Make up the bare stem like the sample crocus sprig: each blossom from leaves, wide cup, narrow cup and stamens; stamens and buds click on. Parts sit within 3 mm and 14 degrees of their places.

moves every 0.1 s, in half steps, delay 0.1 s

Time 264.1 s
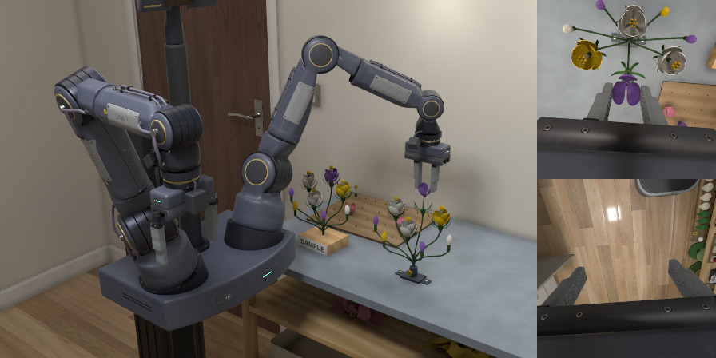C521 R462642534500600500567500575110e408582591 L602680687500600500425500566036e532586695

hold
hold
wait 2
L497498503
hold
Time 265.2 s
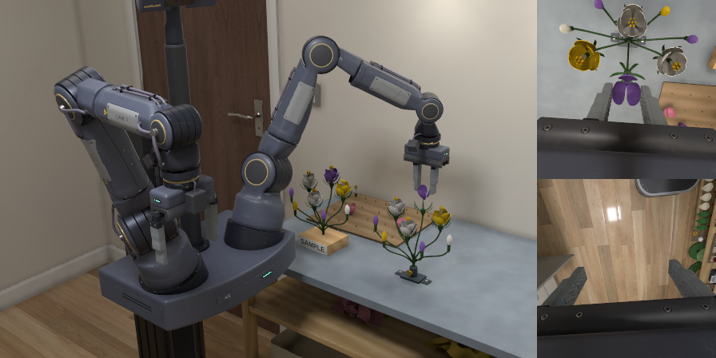C521 R462642534500600500567500575110e408582591 L602681688500600499425500566036e533586694

L496510502
L497510500
L497510500
L497510500
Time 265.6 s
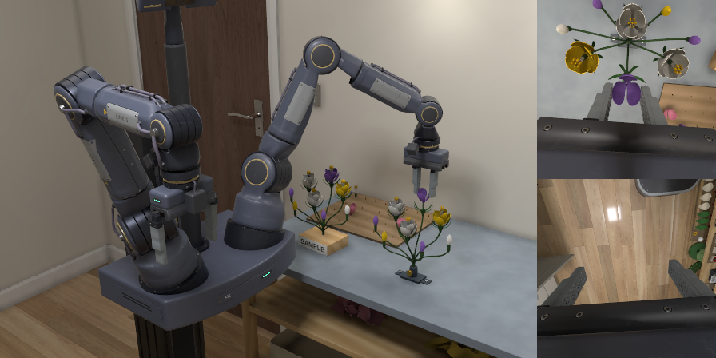C521 R462642534500600500567500575110e408582591 L602684688500600499425500566036e534587694

L499510501
L499510501
L499510501
L499508501
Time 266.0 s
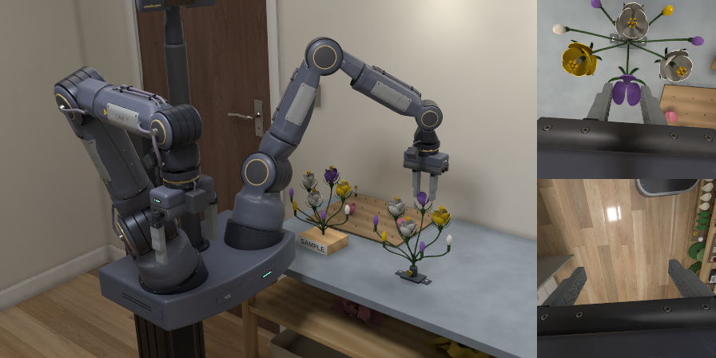C521 R462642534500600500567500575110e408582591 L602686688500600499425500566036e535587694

L499508501
L497510500
hold
hold
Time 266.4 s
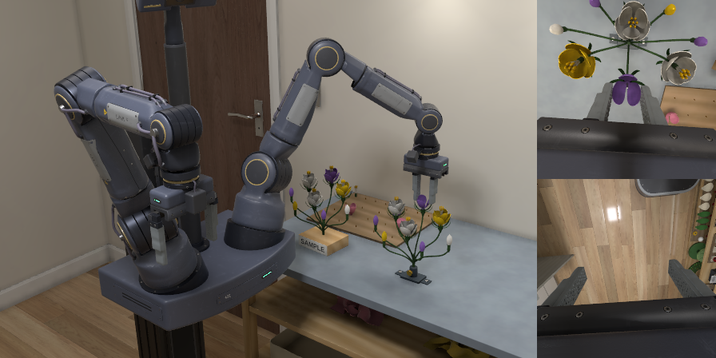C521 R462642534500600500567500575110e408582591 L602689688500600500425500566036e536588693

hold
L499498501500500500517
hold
hold
hold
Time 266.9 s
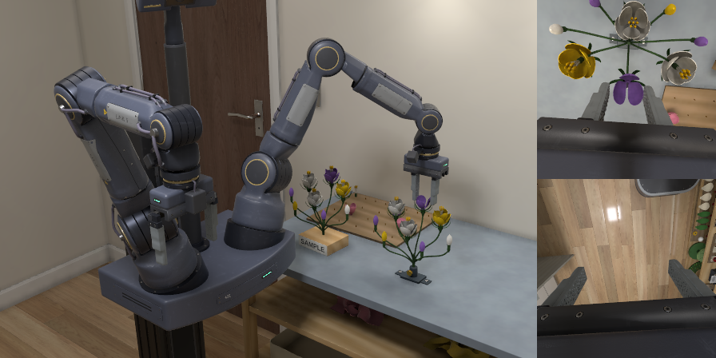C521 R462642534500600500567500575110e408582591 L602689688500600500425500566051e536588693

hold
hold
L497492500
L497474500
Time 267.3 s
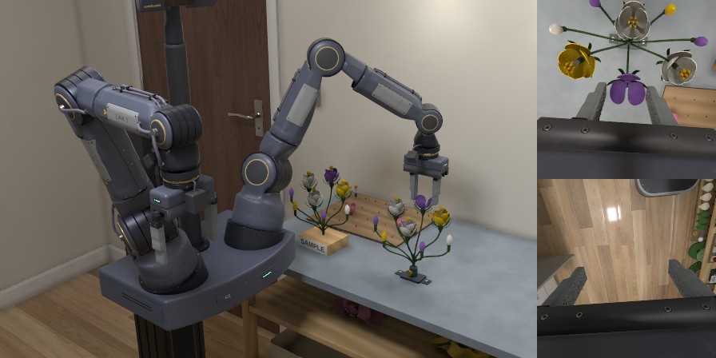C521 R462642534500600500567500575110e408582591 L602689688500600500425500566053e536588693

L498460514501498499500
L497452543501492499500
L496466571500486500500
L494496591499484501500
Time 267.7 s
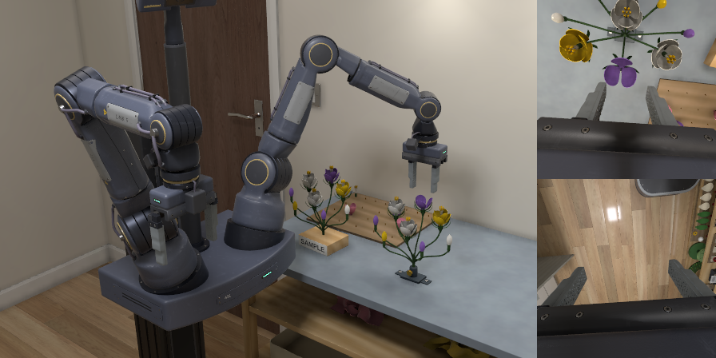C521 R461642534500600500567500575110e408582591 L602680694501600500422500562053e532586695

L495522599500484500500
L496536601500486500500
L495542602500486500500
L495544599500484500500
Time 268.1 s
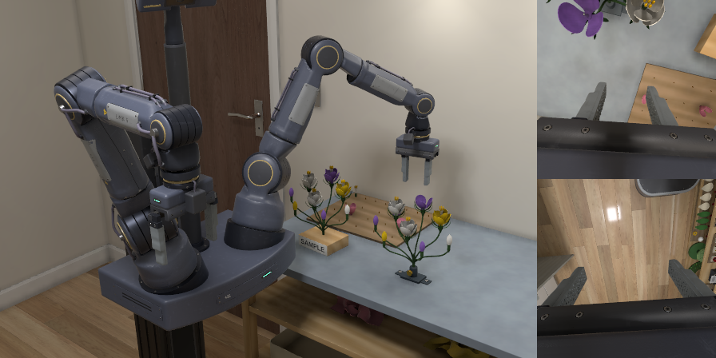C521 R462642534500600500567500575110e408582591 L601686715500600500415500553053e534588698

L494546597501484499500
L494550597501484499500
L496550592500486500500
L494552591500486500500
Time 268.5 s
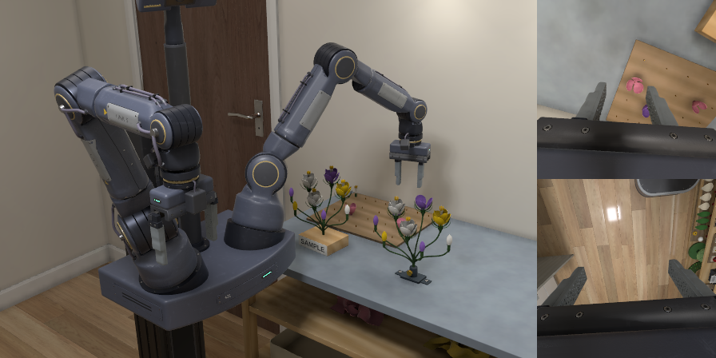C521 R462642534500600500567500575110e408582591 L600697737500600500409500542053e543594702

L496556592501484499500
L494556591501484499500
L494558591500484500500
L495558587500486500500
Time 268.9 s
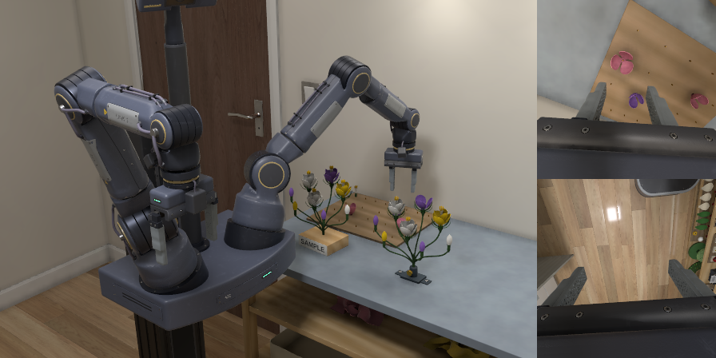C521 R462642534500600500567500575110e408582591 L599709757500600500405500531053e553605709

L495560581501486499500
L496556571501486499500
L496550553501488499500
L497540524
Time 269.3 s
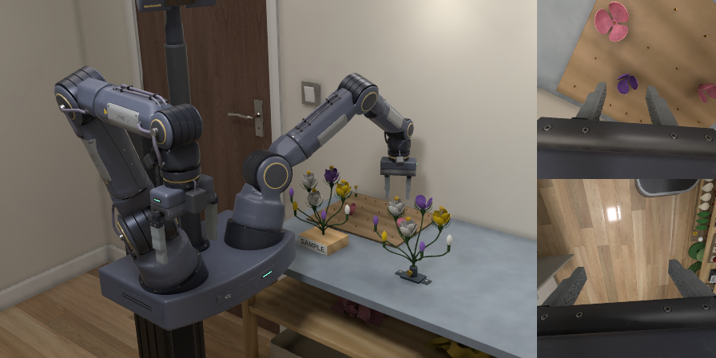C521 R462642534500600500567500575110e408582591 L599722774500600500402500521053e560620720

L498526506
hold
hold
hold
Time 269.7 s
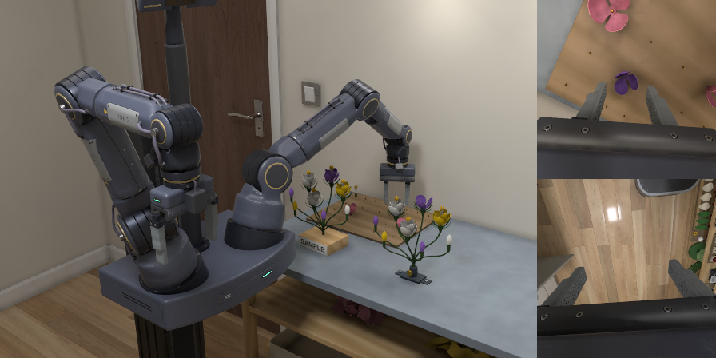C521 R462642534500600500567500575110e408582591 L599727776500600500402500520053e561625723

L497498500
L499500501500498500492
L499516499
L499534499
L499536499
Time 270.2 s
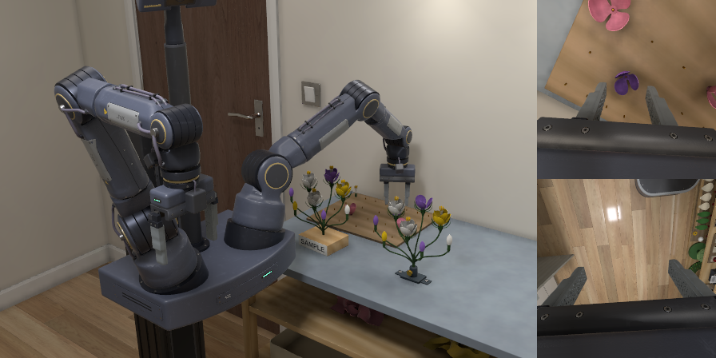C521 R462642534500600500567500575110e408582591 L599729776500600500402500519046e562626723

L497526500
L497514500
hold
hold
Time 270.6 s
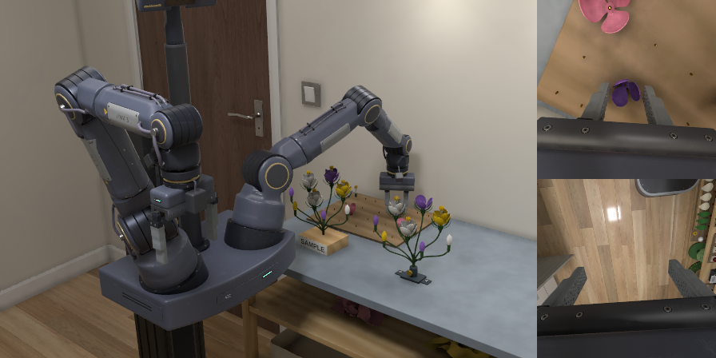C521 R462642534500600500567500575110e408582591 L599735776500600500402500519045e563630724

L499496499
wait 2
L497498500500502500497
L497498500500502500496
hold
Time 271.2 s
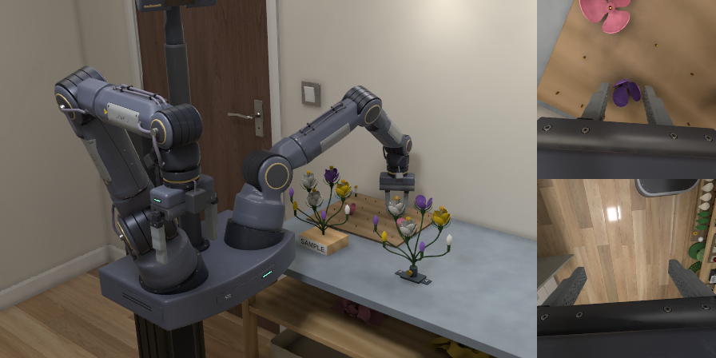C521 R462642534500600500567500575110e408582591 L599735776500600500402500519045e563630724

hold
L499498499500500500497
hold
L497498500500500500497
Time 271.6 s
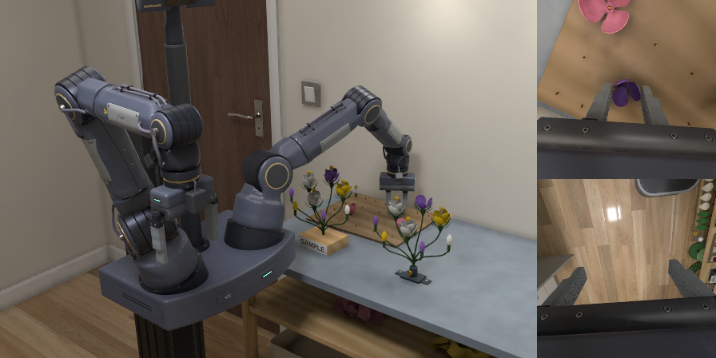C521 R462642534500600500567500575110e408582591 L599735776500600500402500520038e563630724

L497498500
L497498500499500499497
hold
L499492499
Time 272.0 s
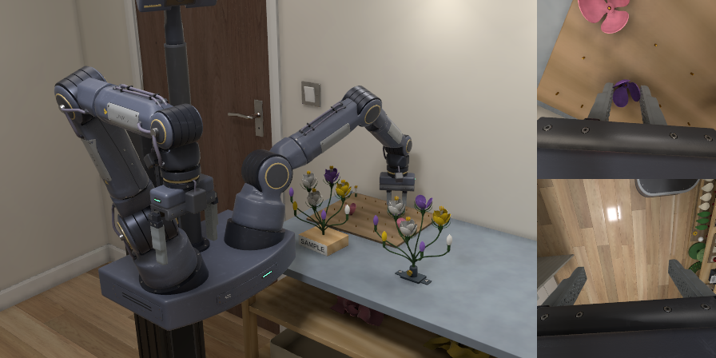C521 R462642534500600500567500575110e408582591 L599735776500600500402500520034e563630724

L499478499
L499464489500500500497
L499454465500500500496
L498448445
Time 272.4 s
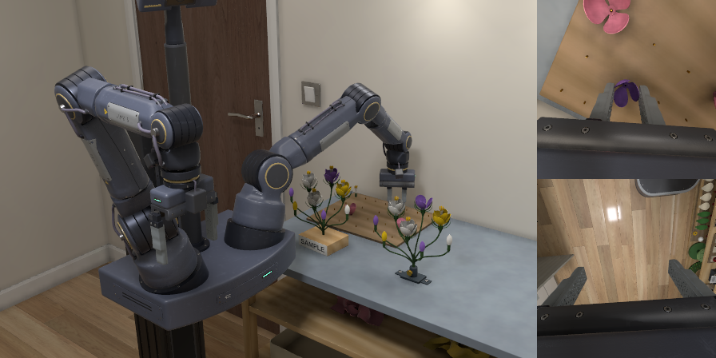C521 R462642534500600500567500575110e408582591 L599731775500600499402500520031e562627723

L498444436
L499446435
L499448435
L499448435500500500497
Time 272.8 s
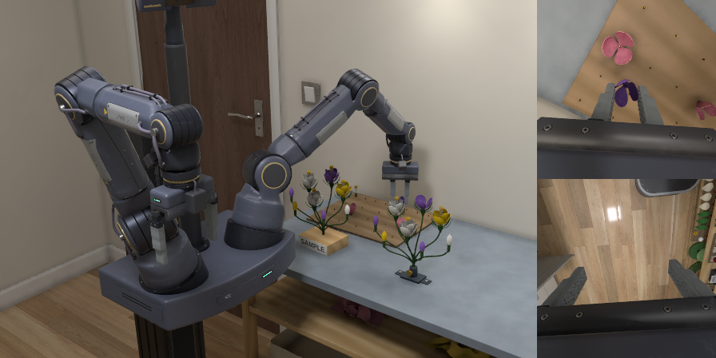C521 R462642534500600500567500575110e408582591 L599720762501600500402501520029e559614714

L499448435500500500496
L499450435500500500509
L500450433499500501497
L500452436499498501496
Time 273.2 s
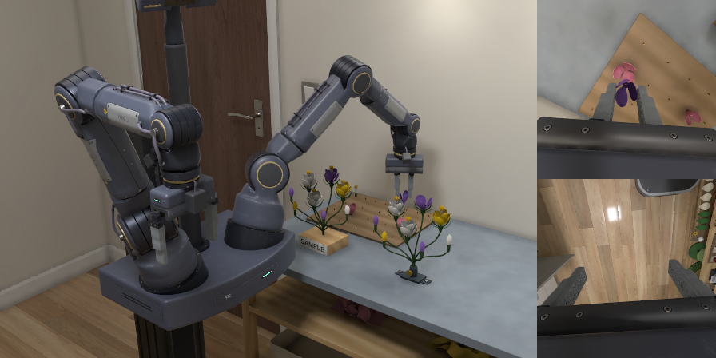C521 R462642534500600500567500575110e408582591 L600709747501600500402501520027e553603705

L502452435500500500509
L499452435
L499454435
L500452433
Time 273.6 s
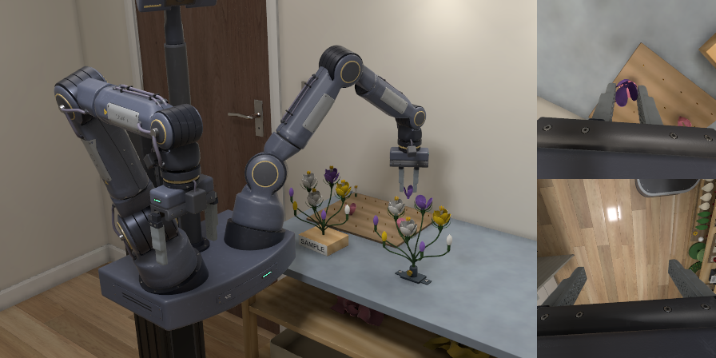C521 R462642534500600500567500575110e408582591 L600699733500600500402500520027e545595699

L499454435
L499454432
L499456432
L499458432
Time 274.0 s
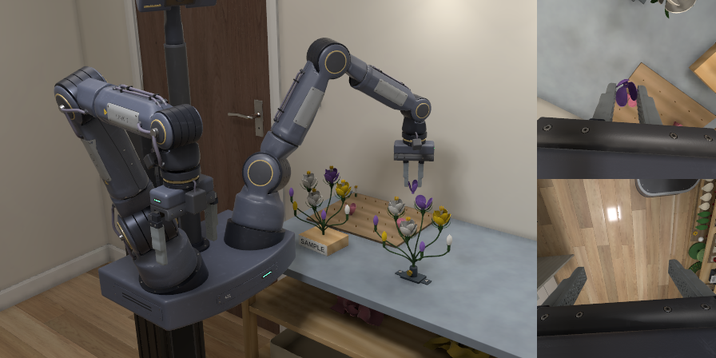C521 R462642534500600500567500575110e408582591 L600689718501600500402501520027e537589696

L500458431
L502460432
L501462429
L499474429
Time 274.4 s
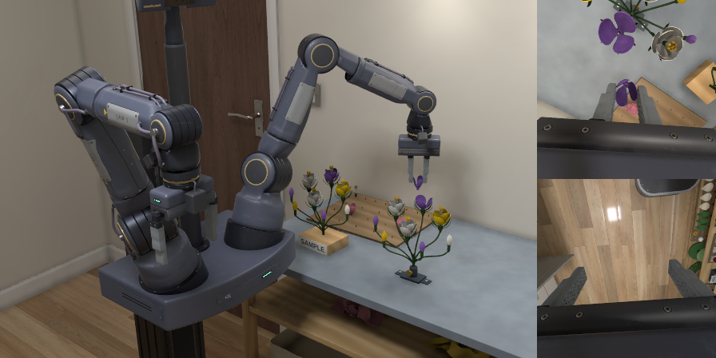C521 R462642534500600500567500575110e408582591 L601680703500600500402501520027e531586695

L499492432
L500510446
L500524473
L498526496
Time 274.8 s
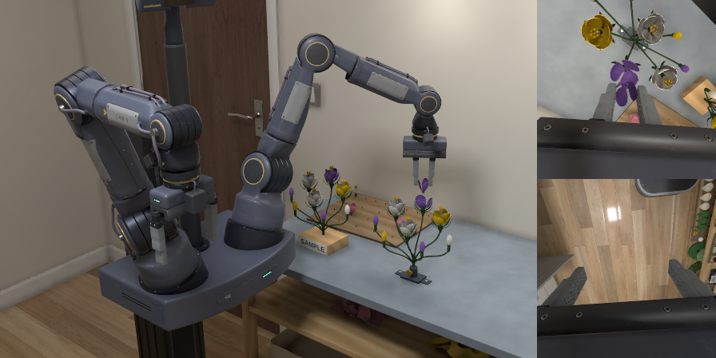C521 R462642534500600500567500575110e408582591 L601677688500600500402500519027e530585693

hold
hold
L499498501
hold
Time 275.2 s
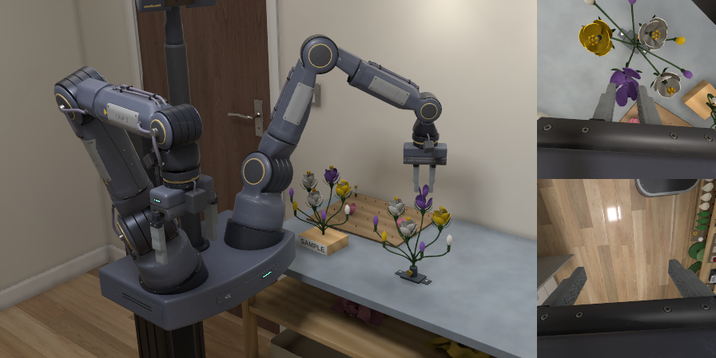C521 R462642534500600500567500575110e408582591 L601681688500600500402500520027e532586692

L499502501
L497504500
L497508500
L499508501
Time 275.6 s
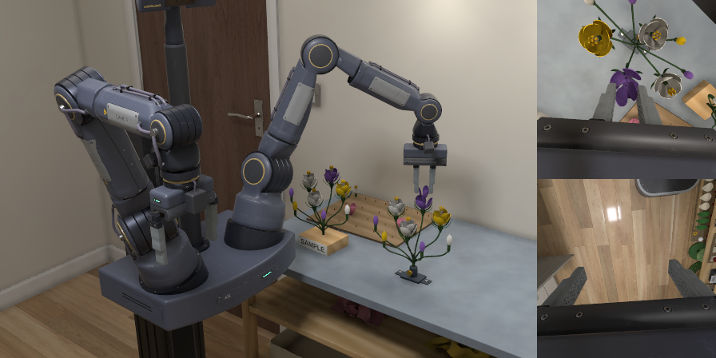C521 R462642534500600500567500575110e408582591 L601682687500600500402500520027e532586691

L499508501
L499508501
L497510500
L497510500
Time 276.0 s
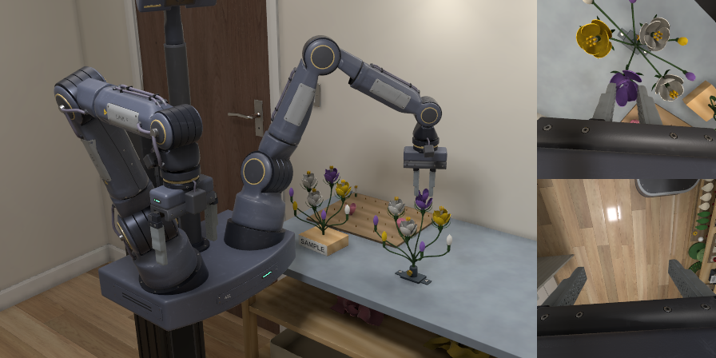C521 R462642534500600500567500575110e408582591 L601684687500600500402500520027e533586691

L499506501
hold
hold
L497498500500500500516
hold
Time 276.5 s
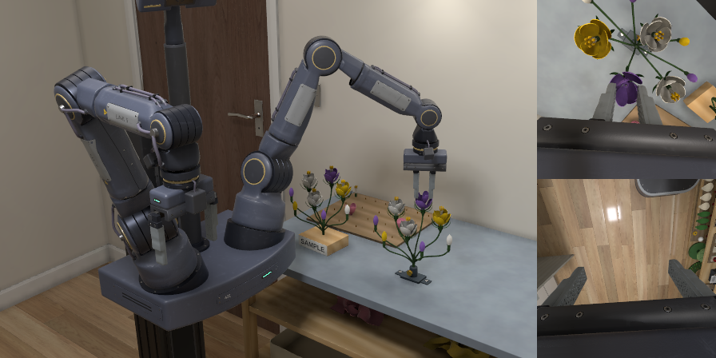C521 R462642534500600500567500575110e408582591 L601685687500600500402500520027e534587690

hold
hold
L499498501
L499488501
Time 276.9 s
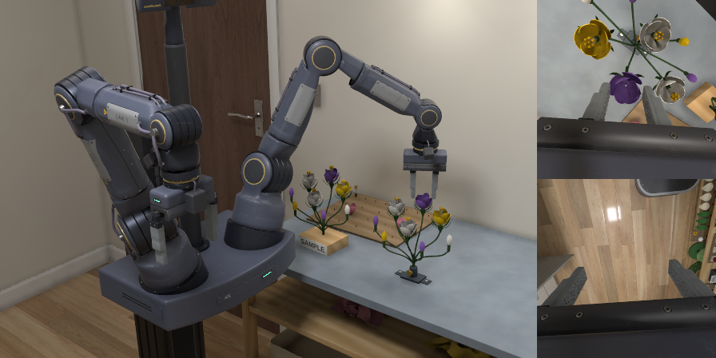C521 R462642534500600500567500575110e408582591 L601685687500600500402500520043e534586690

L497474503
L491462522
L485458551503500500500
L475472579
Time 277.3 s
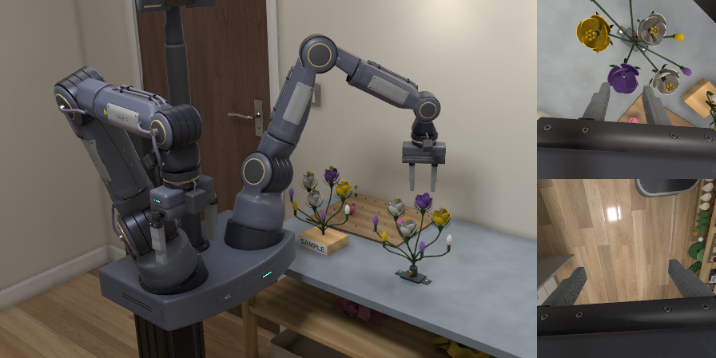C521 R462642534500600500567500575110e408582591 L600679691500600500402500520043e531585692

L469494595503500500500
L467510604
L465518603503500500500
L464524604504500498500
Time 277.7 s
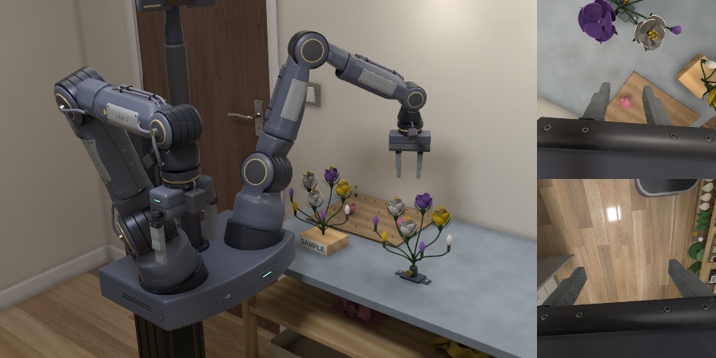C521 R462642534500600500567500575110e408582591 L594679712500600502402500519043e525584699

L465526600504500498500
L465528603
L465532603503500500500
L466534601503500500500
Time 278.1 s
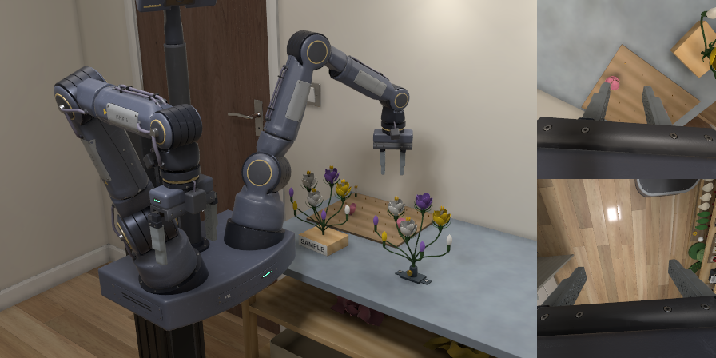C521 R461642534500600500567500575110e408582591 L586685734501600504402500520043e526585701

L466532598504500498500
L466534598504500498500
L466536598503500500500
L468538600503500500500
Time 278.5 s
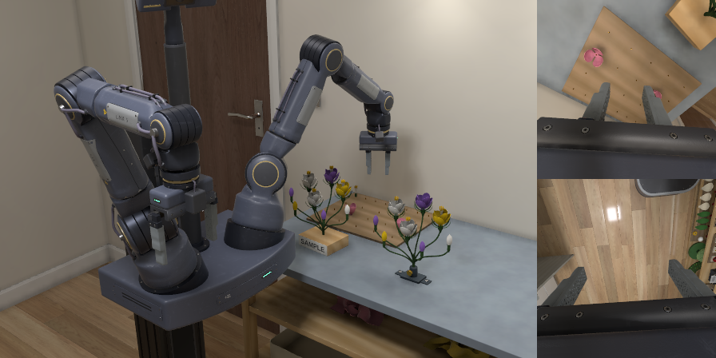C521 R461642534500600500567500575110e408582591 L579693756502600506402500519043e534589703

L471538600504500498500
L472538598504500498500
L472538598
L473540599503500500500
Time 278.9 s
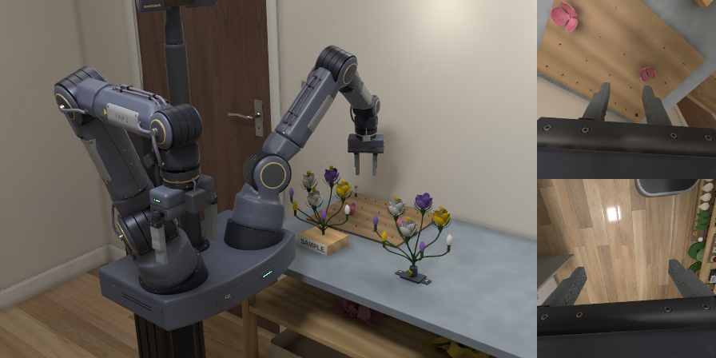C521 R462642534500600500567500575110e408582591 L573702778502600508402500519043e544598712

L475540598504500498500
L479544599504500498500
L483544600504500498500
L489544600504500498500
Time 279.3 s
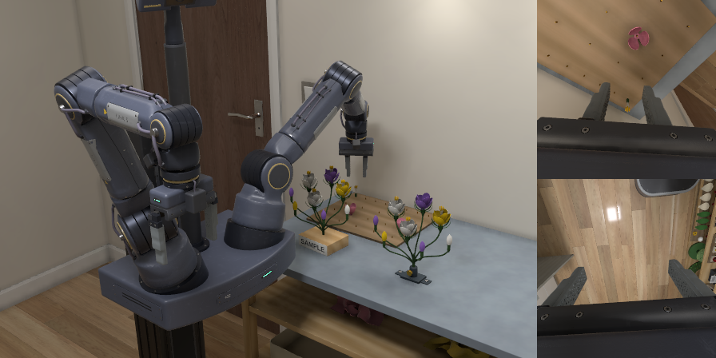C521 R462642534500600500567500575110e408582591 L568712800502599510402500519043e550612726

L496544598506500500500
L508544587
L520542574504500498500
L520534547
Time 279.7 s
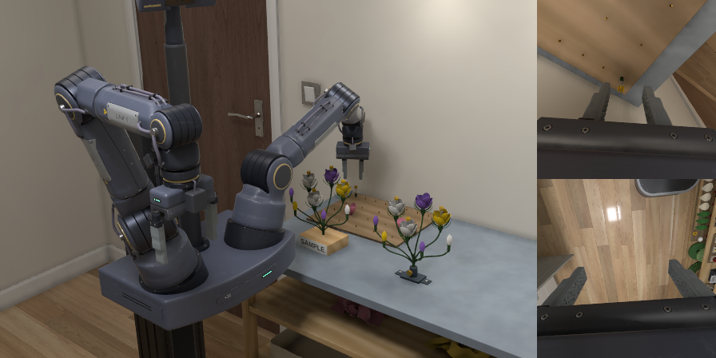C521 R462642534500600500567500575110e408582591 L569722820502599512402500520043e550631741

L514526518
L509514502
hold
L499498499
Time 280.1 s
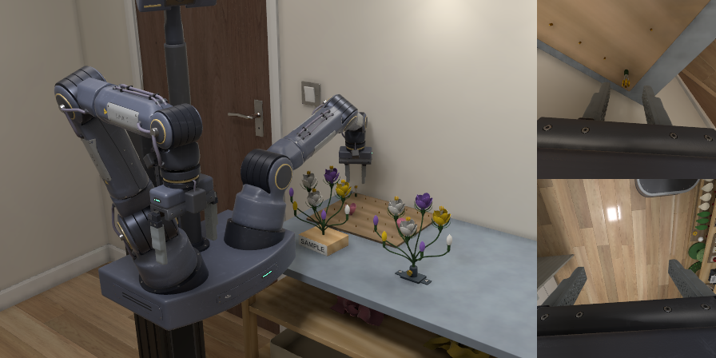C521 R462642534500600500567500575110e408582591 L571727825503599513402500520043e549641746

L499498499
hold
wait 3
L498496496
hold
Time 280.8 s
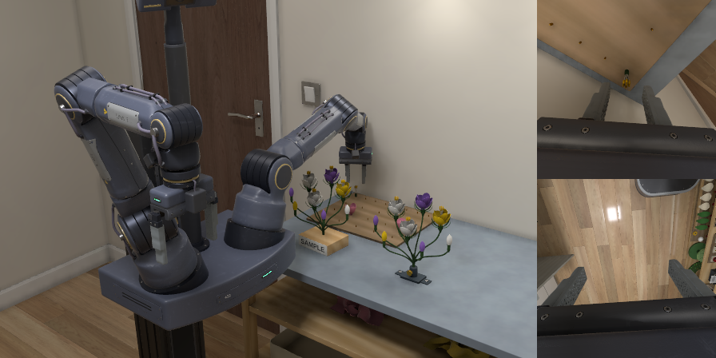C521 R462642534500600500567500575110e408582591 L571727825503599514402500520043e549641746

L499498499
hold
L499504499500500500477
L500514500
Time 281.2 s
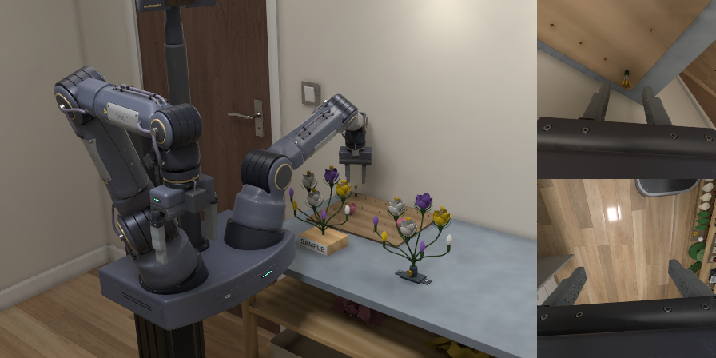C521 R462642534500600500567500575110e408582591 L571727824503599514402500520043e549641746

L500522500500498500500
L497520500
L497514500
L499506499
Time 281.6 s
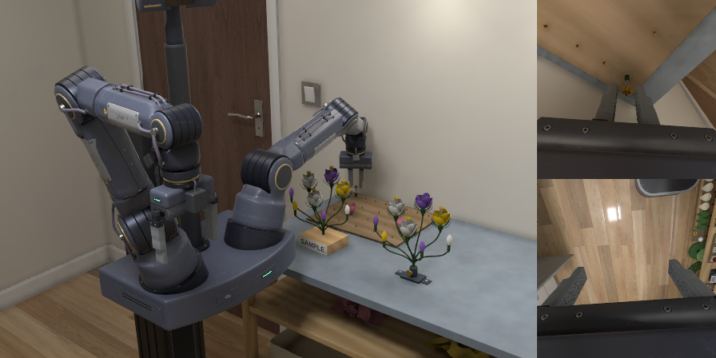C521 R462642534500600500567500575110e408582591 L571732825503599513402500519020e549644747

hold
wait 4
L497496500500500500493
hold
L499498499
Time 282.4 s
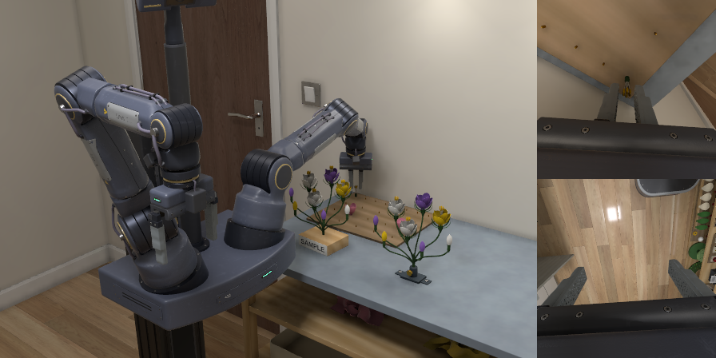C521 R462642534500600500567500575110e408582591 L571732825503599513402500519020e549644747

hold
hold
L499498499500500500495
hold
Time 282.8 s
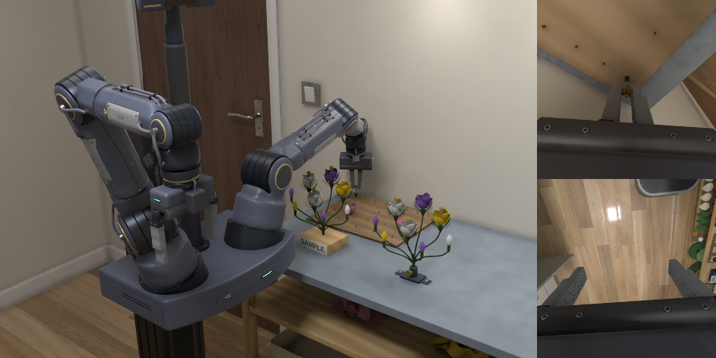C521 R462642534500600500567500575110e408582591 L571732824503599513402500519013e549644747

hold
L497492500
L497480500501500499496
L501468487501500499504
